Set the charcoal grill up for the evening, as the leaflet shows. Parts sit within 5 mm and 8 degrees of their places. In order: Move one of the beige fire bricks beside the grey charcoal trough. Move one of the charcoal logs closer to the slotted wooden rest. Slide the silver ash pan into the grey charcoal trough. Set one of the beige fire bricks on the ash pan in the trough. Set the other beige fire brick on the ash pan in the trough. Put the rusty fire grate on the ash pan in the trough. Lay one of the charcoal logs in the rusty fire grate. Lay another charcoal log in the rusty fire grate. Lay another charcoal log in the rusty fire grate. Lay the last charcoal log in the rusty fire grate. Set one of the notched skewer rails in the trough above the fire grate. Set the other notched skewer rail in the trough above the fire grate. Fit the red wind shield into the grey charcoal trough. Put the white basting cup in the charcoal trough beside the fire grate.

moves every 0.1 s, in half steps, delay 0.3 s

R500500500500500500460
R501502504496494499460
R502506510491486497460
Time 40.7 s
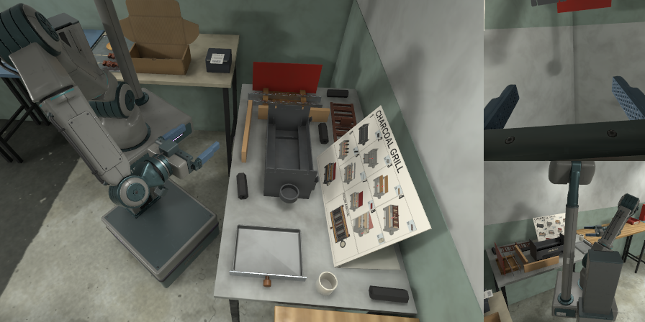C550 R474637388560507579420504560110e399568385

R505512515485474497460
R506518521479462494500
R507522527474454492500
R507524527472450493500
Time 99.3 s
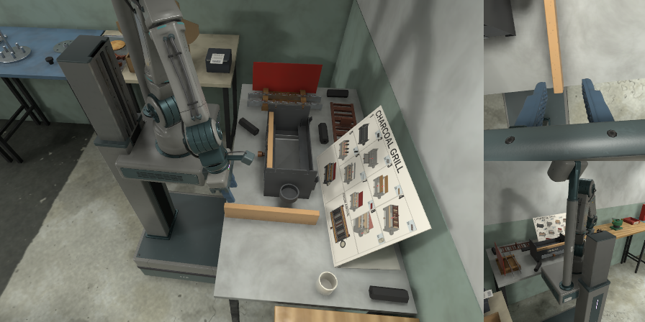C550 R494673366526596496487499401040e452552421

R541528501499500496500
R569546502499498492500
R586558503498498488500
R590562505498500488500
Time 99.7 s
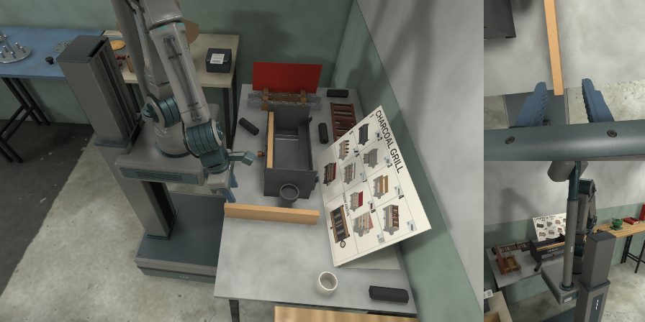C550 R496674366527596496487499401040e452552420

R586558505498500490500
R565544503499500492500
R543528503499500494500
R520512500499500496500
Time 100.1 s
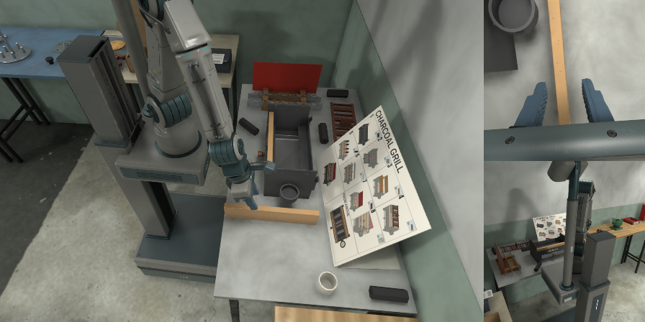C550 R513686366534594495488499401040e464556408

hold
R502500500
hold
R502502500
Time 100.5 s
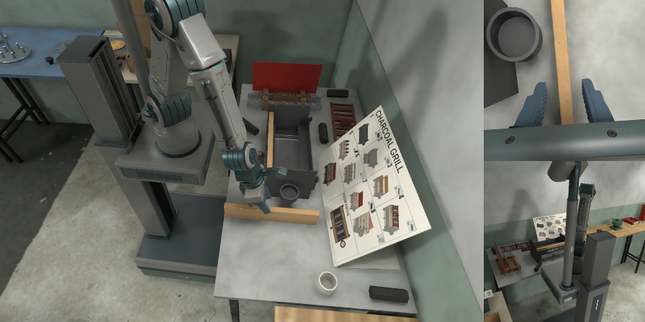C550 R521691366537593495488499401040e469560400

R508512499502500498500
R514526500
R514532498
R510530498
R504522501
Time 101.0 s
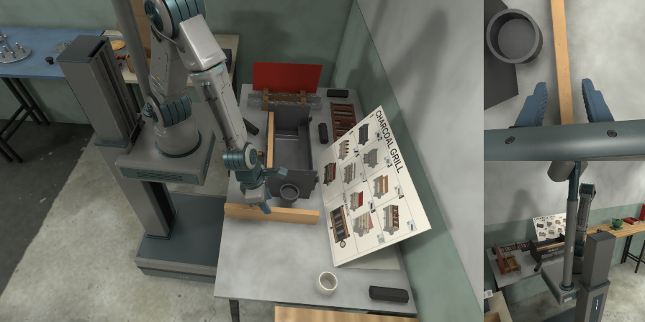C550 R522692366537593495488499401040e470561398

R502516502
R500508500
hold
R500500500
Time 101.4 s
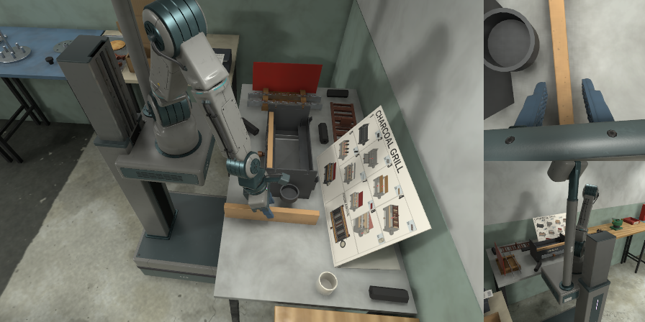C550 R524698366538593495488500401040e470565389

R500500502500500500460
R500500500
hold
hold
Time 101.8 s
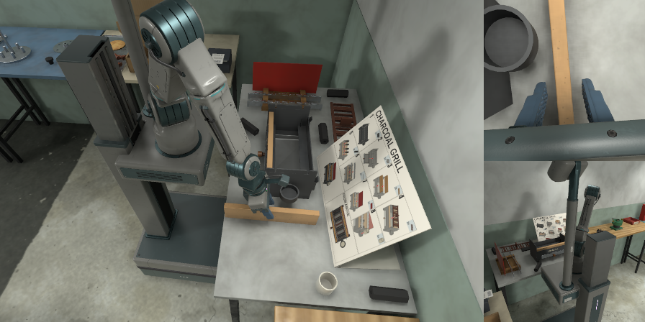C550 R524699366538593495488500401040e469566387

hold
hold
R502478498
R502452498
R504412501
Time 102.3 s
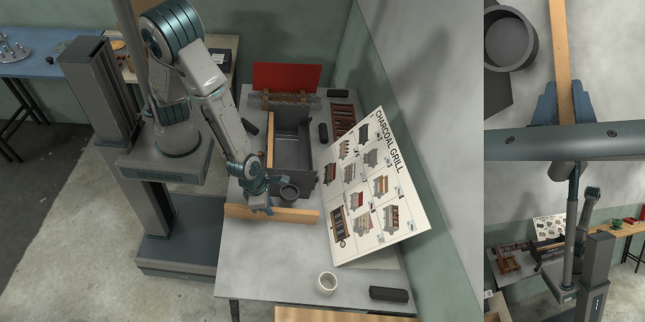C550 R524699366538593495488500401017e469566387

R500384502
R502366502498498498500
R505362505498494498500
R516366520500484498500
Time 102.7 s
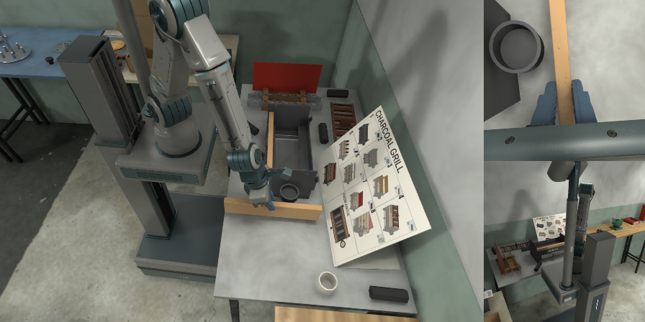C550 R524688366537593496488500401017e471561400

R525376536500472498500
R538404556498456498500
R545434569498446500500
R550462577498440500500
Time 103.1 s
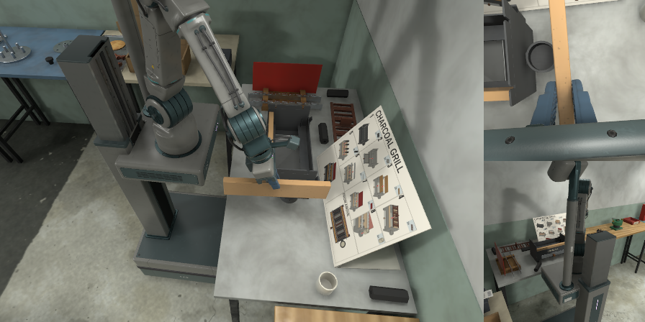C550 R526662369537593498496500400017e459553419

R548480577498440500500
R546488577498442500500
R546490577498442502500
R546490575498442502500
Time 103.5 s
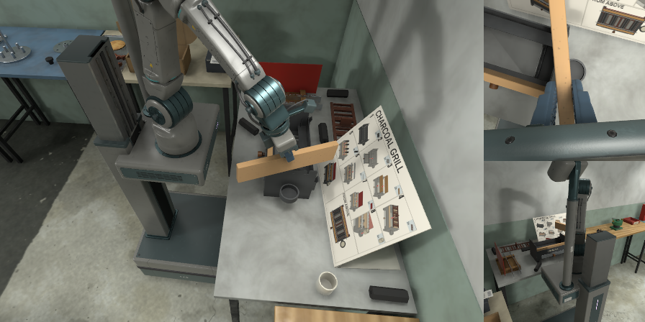C550 R535650383535593511533499406017e454552424

R546490575498442500500
R544490576498442500500
R543490574498442500500
R543492574498442502500
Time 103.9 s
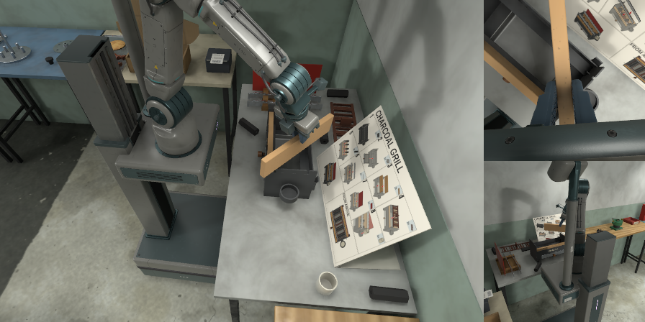C550 R544649399525594522569498428017e460553423

R543492572498442502500
R538502568498446502500
R533516559500454500500
R521528537500470500500
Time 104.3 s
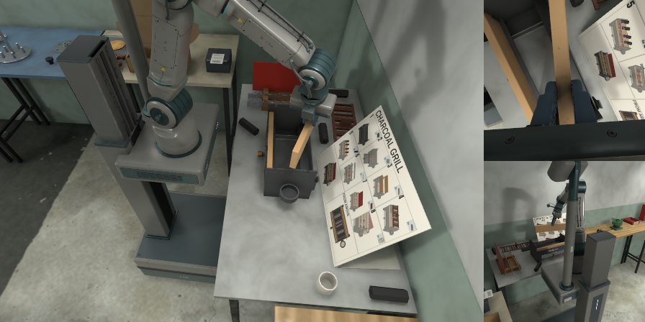C550 R553648414513595529593499462017e469555422

R509532515
R500520502500498500500
hold
hold
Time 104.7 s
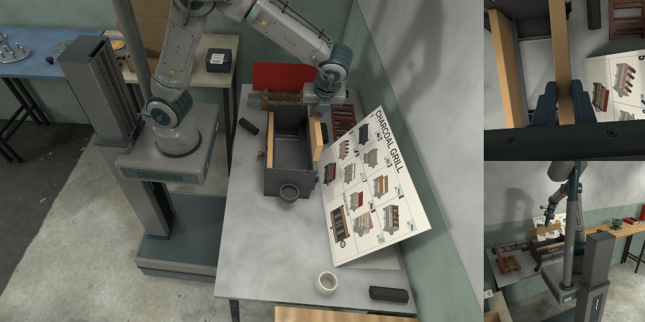C550 R560652424504595530599499490017e479558421

hold
R496498501
R492500503502498502500
R494508503
R496516501
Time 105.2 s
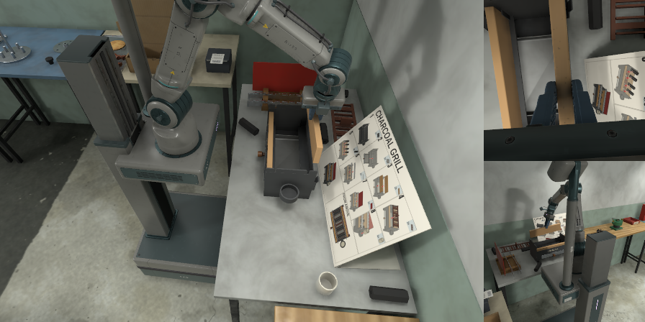C550 R560654424504595530599499490017e480559420

R500522502
R499520506
R499524504502500500500
R498532500506500499500
